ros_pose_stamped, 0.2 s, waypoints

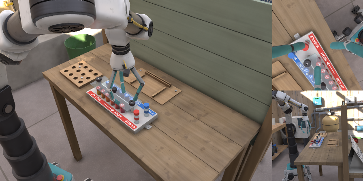R 232 -451 204, 1 0 -100, -17 99 0, 59, tips 0 -36 199, 31 18 199, -31 18 199. Base. Camera -362 -825 814, 68 37 -64, 45 -89 -4
pose: {position: {x: 0.2319, y: -0.4507, z: 0.2035}, orientation: {x: -0.085, y: 0.996, z: 0.000, w: 0.004}}
gripper: {position: 0.0593}
thumb: {thumb_x: 0.0000, thumb_y: -0.0362, thumb_z: 0.1994}
index: {index_x: 0.0311, index_y: 0.0181, index_z: 0.1993}
middle: {middle_x: -0.0311, middle_y: 0.0182, middle_z: 0.1994}
base: {forward: 0.0000, left: 0.0000, turn_left: 0.000}

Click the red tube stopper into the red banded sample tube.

finished: true
